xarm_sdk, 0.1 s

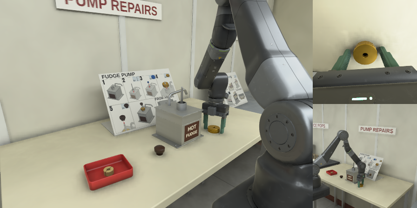R 471 -255 13, 0 0 -100, -97 -25 0, 70. Base. Camera -54 421 373, 80 -54 -28, -56 -83 -1
arm.set_servo_cartesian([470.9, -255.1, 13.3, -180.0, 0.1, -75.5])
arm.set_gripper_position(542)
base.move(0.0, 0.0, 0.0)

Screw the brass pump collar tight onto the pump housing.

arm.set_servo_cartesian([471.0, -255.1, 13.6, -180.0, 0.2, -75.5])
arm.set_gripper_position(233)
base.move(0.1, 0.0, 0.0)
